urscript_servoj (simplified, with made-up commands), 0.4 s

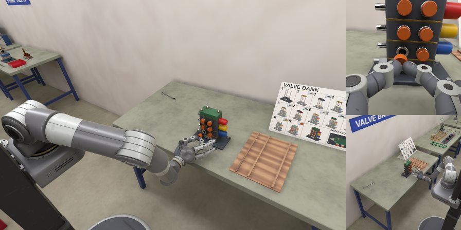R joints 70 95 26 93 -44 -81 96, 642 -279 69, 100 0 0, 0 -100 0, 0, tips 0 -14 176, 30 97 176, 0 9 178, -30 97 176. Torso joints 935. Base. Camera -47 -756 860, 60 55 -59, 61 -79 -12
servoj([1.2248, 1.6649, 0.4589, 1.6250, -0.7742, -1.4117, 1.6691])
rq_move(255)
set_thumb([0.000, -0.014, 0.176])
set_index([0.030, 0.097, 0.176])
set_middle([0.000, 0.009, 0.178])
set_ring([-0.030, 0.097, 0.176])
set_torso([0.935])
set_base([0.000, 0.000, 0.0000])

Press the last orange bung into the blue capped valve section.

servoj([1.2012, 1.6653, 0.4579, 1.6024, -0.7583, -1.4069, 1.6801])
set_thumb([0.000, 0.013, 0.160])
set_middle([0.000, -0.033, 0.149])
set_torso([0.936])
set_base([0.000, 0.000, -0.0002])
